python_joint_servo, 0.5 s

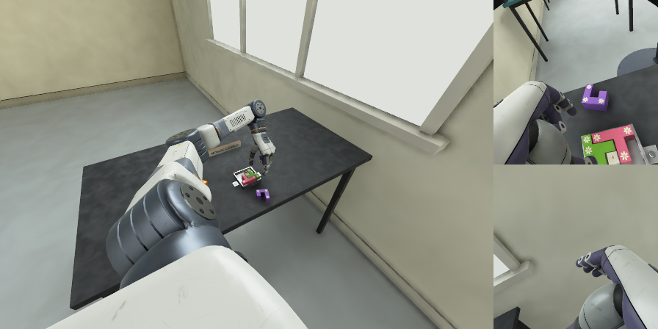R joints 42 21 -31 130 14 -86 104, 562 -51 338, 50 74 -44, 84 -54 4, 96, tips 15 -12 123, 21 106 124, 4 106 125, -13 107 122, -28 104 102. L joints 33 65 -23 59 103 -108 -88, 414 537 79, -27 -6 -96, -18 98 -1, 40, tips 15 -9 124, 14 -85 126, 6 -43 74, -10 -41 66, -21 -40 59. Torso joints 668. Camera 92 72 606, 37 64 -67, 86 -50 0
right.servo_j([0.737, 0.374, -0.546, 2.275, 0.249, -1.503, 1.809])
right.gripper.move(0.096)
right.move_thumb(0.015, -0.012, 0.123)
right.move_index(0.021, 0.106, 0.124)
right.move_middle(0.004, 0.106, 0.125)
right.move_ring(-0.013, 0.107, 0.122)
right.move_little(-0.028, 0.104, 0.102)
left.servo_j([0.573, 1.140, -0.401, 1.031, 1.790, -1.881, -1.528])
left.gripper.move(0.040)
left.move_thumb(0.015, -0.009, 0.124)
left.move_index(0.014, -0.085, 0.126)
left.move_middle(0.006, -0.043, 0.074)
left.move_ring(-0.010, -0.041, 0.066)
left.move_little(-0.021, -0.040, 0.059)
torso.move(0.668)

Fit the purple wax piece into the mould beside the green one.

left.servo_j([0.451, 1.174, -0.325, 1.069, 1.931, -1.773, -1.149])
